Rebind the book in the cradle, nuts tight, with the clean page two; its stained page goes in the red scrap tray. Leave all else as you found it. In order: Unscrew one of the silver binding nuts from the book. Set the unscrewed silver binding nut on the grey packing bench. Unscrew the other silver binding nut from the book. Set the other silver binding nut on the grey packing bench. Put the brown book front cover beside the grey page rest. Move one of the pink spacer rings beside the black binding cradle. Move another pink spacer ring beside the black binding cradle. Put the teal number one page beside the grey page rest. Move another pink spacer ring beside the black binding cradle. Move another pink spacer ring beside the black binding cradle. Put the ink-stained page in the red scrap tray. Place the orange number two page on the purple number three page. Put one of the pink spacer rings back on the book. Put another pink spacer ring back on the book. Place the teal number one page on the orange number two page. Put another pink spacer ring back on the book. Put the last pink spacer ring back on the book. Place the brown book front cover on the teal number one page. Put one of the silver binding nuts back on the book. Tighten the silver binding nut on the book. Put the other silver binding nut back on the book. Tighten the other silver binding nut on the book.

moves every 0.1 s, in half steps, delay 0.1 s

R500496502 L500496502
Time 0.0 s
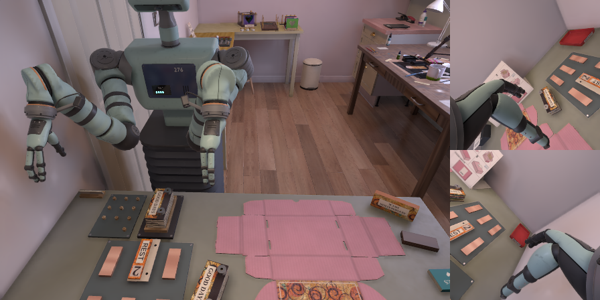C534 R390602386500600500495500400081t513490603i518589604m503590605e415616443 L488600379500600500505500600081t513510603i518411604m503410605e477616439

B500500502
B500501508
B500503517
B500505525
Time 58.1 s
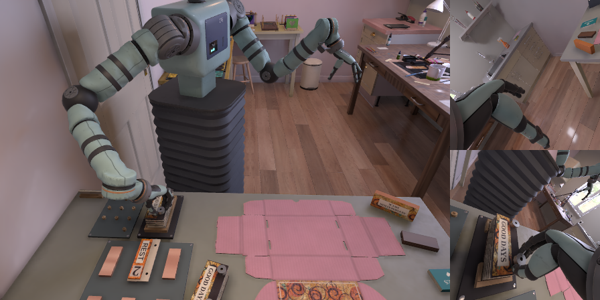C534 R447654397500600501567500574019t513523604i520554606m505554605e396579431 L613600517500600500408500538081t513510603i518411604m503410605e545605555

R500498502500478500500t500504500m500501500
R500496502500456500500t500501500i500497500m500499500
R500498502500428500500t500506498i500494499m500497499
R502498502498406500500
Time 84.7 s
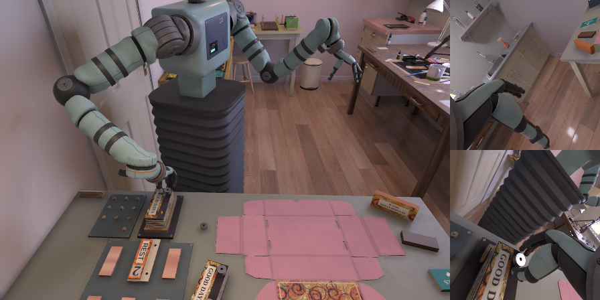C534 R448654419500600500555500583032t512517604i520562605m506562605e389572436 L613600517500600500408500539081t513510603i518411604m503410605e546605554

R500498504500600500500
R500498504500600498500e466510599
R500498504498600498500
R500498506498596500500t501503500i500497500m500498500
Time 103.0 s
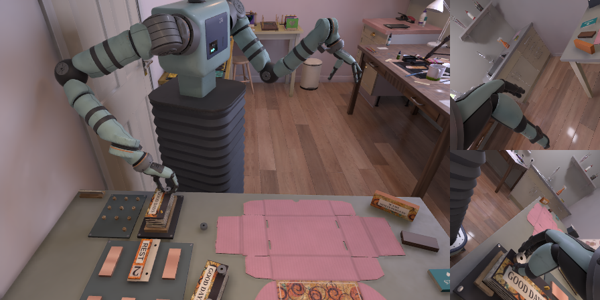C534 R448654420500600500600500508018t513524604i520556605m505554606e380569455 L613600517500600500408500538081t513510603i518411604m503410605e546605554

R502498500500400500500t500506498
R502496500500398502500t500507498
R502496502500398502500t500508498m500495498
R502496502500398500500t500510497i500495499
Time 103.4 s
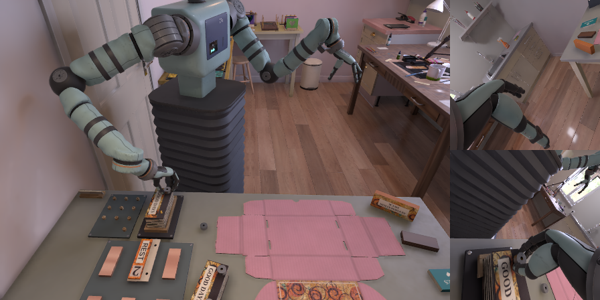C534 R448654420501600500566500575017t513524604i520554605m505553605e387569436 L613600517500600500408500539081t513510603i518411604m503410605e545605554

R500496502500398500500t500512497m500494498
R500496504500398502500t501512496i499494498
R500496504498398502500t501513496i499493498m499493497
R500496502498398502500
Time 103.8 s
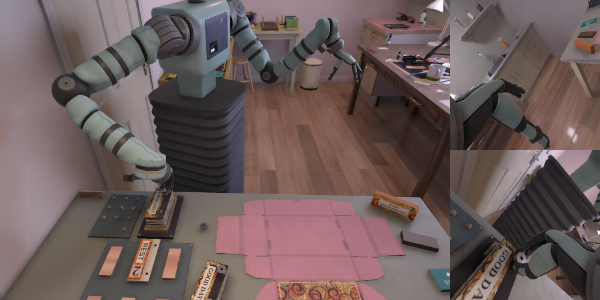C534 R448654420501600500494500600015t513525604i520554605m505553605e399569420 L613600517500600500408500538081t513510603i518411604m503410605e546605555

R500496502500398502500
R500496504500398500500e545514469
R500496504500400500500
R500498504498400500500
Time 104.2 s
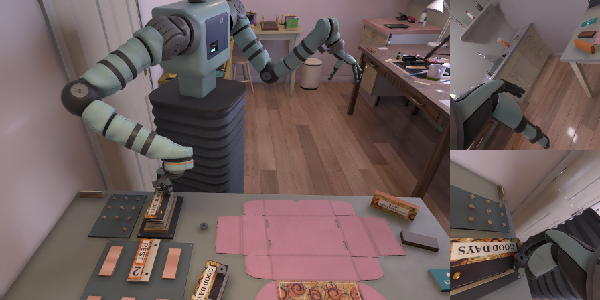C534 R448654420500600501425500567015t513525604i521554605m505552605e408570413 L613600517500600500408500538081t513510603i518411604m503410605e546605555

R500498502498400500500e522516490
R500496502500404500500
R498496504500424500500
R498496504498448500500t500509498i499495499m500496499
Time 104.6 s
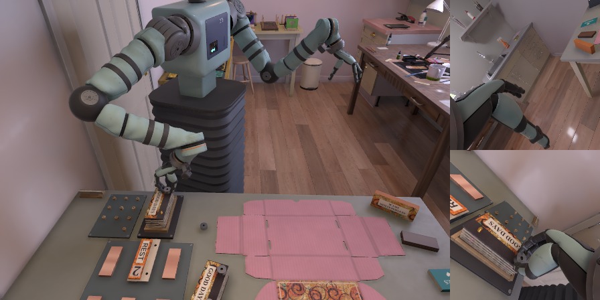C534 R448654420500600500400500503015t513525604i521554605m504552604e412573411 L613600517500600500408500538081t513510603i518411604m503410605e546605554

R500496502500472500500t500503500i499498500m500499500e496508506
R500498502500492500500t500499500i500501500m500501500
Rt500499500m500501500
Rt500499500i500502500m500502500
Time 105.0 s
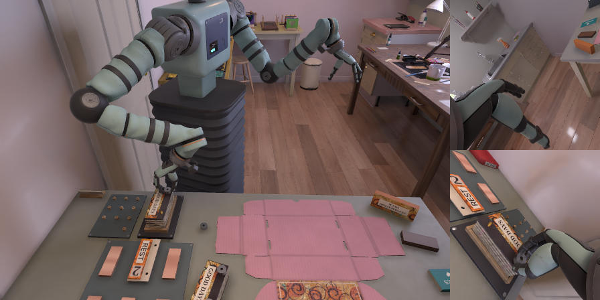C534 R448654420500600500400500491018t513523604i521555606m504553605e411574412 L613600517500600500408500538081t513510603i518411604m503410605e546605554

Rt500498500i500503500m500503500
Rt500494500i500506500m500507500
Rt500494500i500506500m500508500
Rt500496500m501506500
Ri499502500
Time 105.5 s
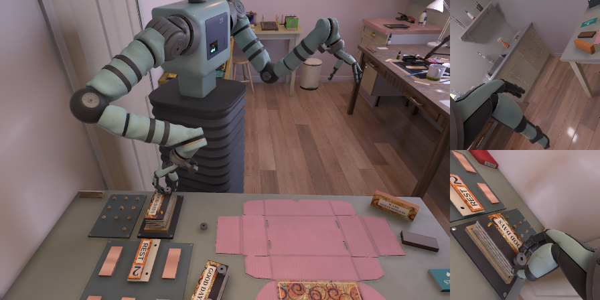C534 R448654420500600500400500491030t513518605i521561606m504560605e411574412 L613600517500600500408500539081t513510603i518411604m503410605e546605554

hold
hold
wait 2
R500494502500518500500
R500494502500540500500
